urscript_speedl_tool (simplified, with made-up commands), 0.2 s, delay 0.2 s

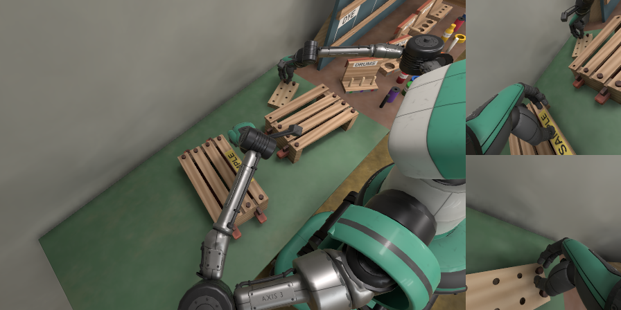R 185 784 861, 1 100 -1, -39 1 92, 22, tips 15 28 124, 24 65 125, 6 65 125, -10 40 66, -22 39 60. L 12 648 419, 0 100 4, 30 4 -95, 42, tips 15 -18 125, 24 -75 125, 6 -75 126, -10 -40 66, -21 -39 60. Base. Camera 828, -5 85 52, 100 6 0

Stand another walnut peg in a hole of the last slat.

right: speedl(in_tool([-0.001, 0.001, 0.002, 0.00, 0.00, 0.00]), a=5)
right: rq_move(239)
right: set_thumb([0.000, 0.016, 0.000])
right: set_index([0.000, -0.023, 0.000])
right: set_middle([0.000, -0.019, 0.000])
right: set_ring([0.000, 0.000, 0.000])
right: set_little([0.000, 0.000, 0.000])
left: speedl(in_tool([0.000, 0.000, 0.000, 0.00, 0.00, 0.00]), a=5)
left: rq_move(143)
left: set_thumb([0.000, 0.000, 0.000])
left: set_index([0.000, 0.000, 0.000])
left: set_middle([0.000, 0.000, 0.000])
left: set_ring([0.000, 0.000, 0.000])
left: set_little([0.000, 0.000, 0.000])
set_base([0.000, 0.000, 0.00])
